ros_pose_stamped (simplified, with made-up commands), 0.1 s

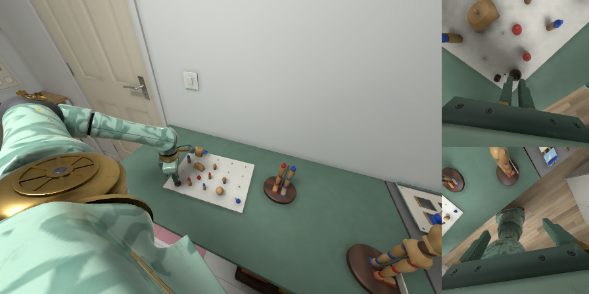R 378 -161 403, 0 0 -100, 0 -100 0, 110. L 270 506 60, -1 0 -100, -54 -84 0, 13. Base. Head 48 40. Camera 129 63 588, 51 57 -64, 74 -67 0
right_pose: {position: {x: 0.3785, y: -0.1614, z: 0.4027}, orientation: {x: -1.000, y: 0.000, z: 0.001, w: 0.002}}
right_gripper: {position: 0.1100}
left_pose: {position: {x: 0.2700, y: 0.5060, z: 0.0598}, orientation: {x: -0.960, y: 0.279, z: 0.004, w: 0.000}}
left_gripper: {position: 0.0127}
base: {forward: 0.0000, left: 0.0000, turn_left: 0.000}
head: {pan: 0.838, tilt: 0.700}

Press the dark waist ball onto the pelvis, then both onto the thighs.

right_pose: {position: {x: 0.3787, y: -0.1615, z: 0.4026}, orientation: {x: -1.000, y: 0.000, z: 0.001, w: 0.002}}
left_pose: {position: {x: 0.2726, y: 0.5041, z: 0.0534}, orientation: {x: -0.960, y: 0.279, z: 0.004, w: 0.000}}
base: {forward: 0.0001, left: 0.0000, turn_left: 0.000}
